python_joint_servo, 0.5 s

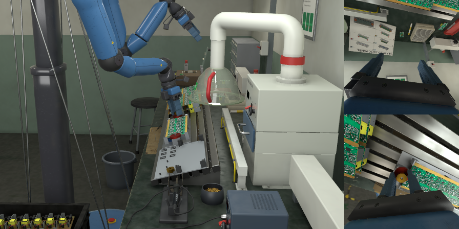R joints -53 15 69 -13 -76 -161, 408 138 96, 26 0 -97, 56 -82 15, 33. L joints 14 6 139 0 -103 -14, 502 323 428, 64 16 -75, -6 98 16, 94. Torso joints 803. Base. Camera 452 -1659 608, -3 96 -28, 100 4 0
right.servo_j([-0.919, 0.269, 1.212, -0.218, -1.325, -2.803])
right.gripper.move(0.033)
left.servo_j([0.250, 0.100, 2.421, 0.002, -1.799, -0.250])
left.gripper.move(0.094)
torso.move(0.803)
base.move(0.000, 0.000, 0.000)

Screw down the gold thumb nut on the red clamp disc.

right.servo_j([-0.920, 0.271, 1.210, -0.220, -1.327, -2.793])
right.gripper.move(0.000)
